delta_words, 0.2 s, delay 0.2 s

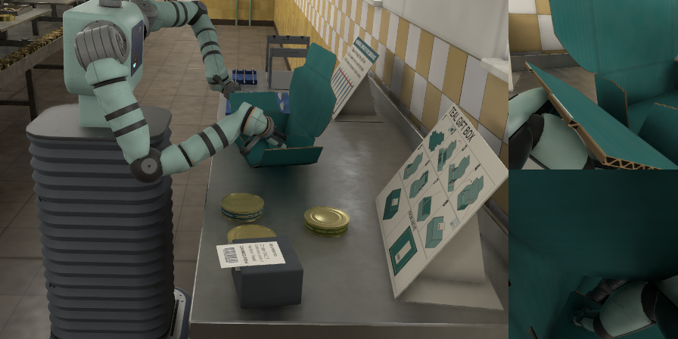R 120 571 1540, 79 61 7, -9 0 100, 0, tips 17 31 104, 17 42 104, 3 40 103. L 9 562 1792, 13 67 -73, -99 15 -4, 40, tips 12 -13 104, 18 -66 105, 3 -66 105. Base. Camera 610, 1 39 92, 100 -3 0

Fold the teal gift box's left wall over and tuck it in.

R left 3 down 6 near 8 ccw 5t502531484i499480489m502487491 L down 1 tipaway 0 open 1t500500500i500500500m500500500 B500500500
